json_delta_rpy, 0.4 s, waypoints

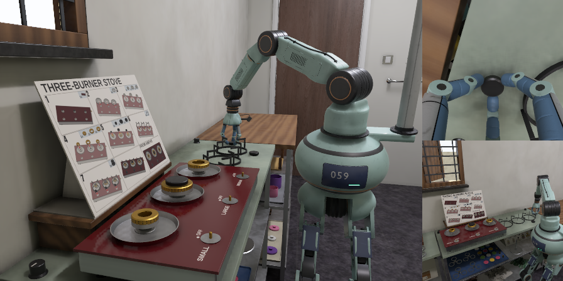R -393 -486 19, 0 -1 -100, 100 -9 0, 30, tips 0 -23 147, 19 11 147, -20 12 147. Base. Camera 1237 -171 408, -94 -25 -23, -25 97 0

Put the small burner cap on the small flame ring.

{"arm": {"position": {"x": 2.2, "y": 0.3, "z": 17.2}, "grip": 0.09, "thumb": {"thumb_x": 0.0, "thumb_y": 12.9, "thumb_z": -5.5}, "index": {"index_x": -16.6, "index_y": -9.4, "index_z": -8.8}, "middle": {"middle_x": 16.2, "middle_y": -9.4, "middle_z": -8.8}}}
